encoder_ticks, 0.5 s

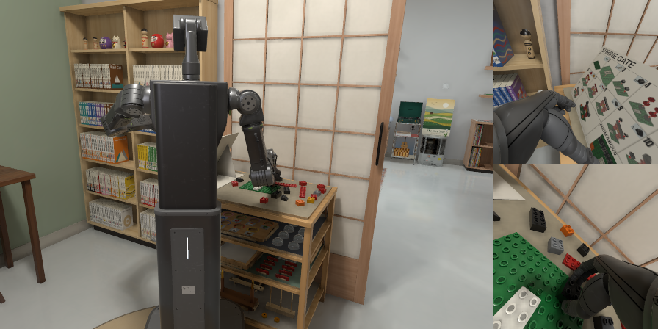R joints 0 12 12 96 -2 -64 24, 479 -378 37, 0 0 -100, 85 -52 0, 29, tips 13 18 104, 20 59 105, 6 60 105, -9 36 47, -18 35 43. L joints 58 37 -61 71 101 -58 6, 587 119 218, -38 -53 -76, -88 45 13, 81, tips 13 10 103, 18 -89 104, 3 -90 105, -11 -90 102, -24 -88 86. Torso joints 772. Base. Camera -1167 -127 578, 96 -7 -25, -6 -100 3
2050,2189,2179,3140,2029,1322,2316,29,13,18,104,20,59,105,6,60,105,-9,36,47,-18,35,43,2709,2469,1359,2852,3193,1385,2114,81,13,10,103,18,-89,104,3,-90,105,-11,-90,102,-24,-88,86,772,0,0,2048

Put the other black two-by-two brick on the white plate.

2051,2192,2181,3160,2033,1302,2314,41,13,13,104,20,67,105,6,66,105,-9,34,52,-18,34,47,2709,2469,1359,2852,3193,1385,2114,81,13,10,103,18,-89,104,3,-89,105,-11,-90,102,-24,-88,86,772,0,0,2048
